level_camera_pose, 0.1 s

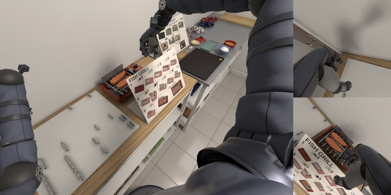R 19 364 587, 18 98 -10, -87 21 45, 36, tips 15 21 124, 21 72 125, 4 73 125, -12 72 122, -27 75 109. L -553 486 322, 0 100 0, 99 0 11, 33, tips 15 -13 125, 15 -81 126, 7 -43 74, -10 -41 66, -21 -39 60. Base. Head -30 50. Camera 704, 0 77 64, 100 0 0
R505591397518598490413521545036t500500500i500500500m500500500r500500500l500500500 L362622330500600500599500511033t500500500i500500500m500500500r500500500l500500500 B500500500 E500500

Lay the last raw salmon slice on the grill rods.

done
